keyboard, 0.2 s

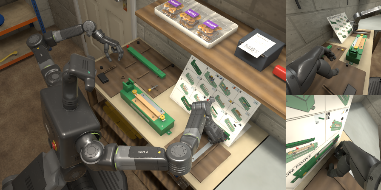R 336 1195 700, -10 99 6, 83 12 -55, 26, tips 17 18 106, 16 76 108, 6 44 74, -10 40 66, -22 39 59. L -163 1052 1130, 16 85 -50, -98 18 -1, 35, tips 15 -22 124, 23 -72 125, 6 -72 125, -10 -40 66, -22 -39 59. Base. Camera 2000, 0 77 63, 100 0 0

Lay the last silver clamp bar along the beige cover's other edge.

R> a4 s3 q2 x1
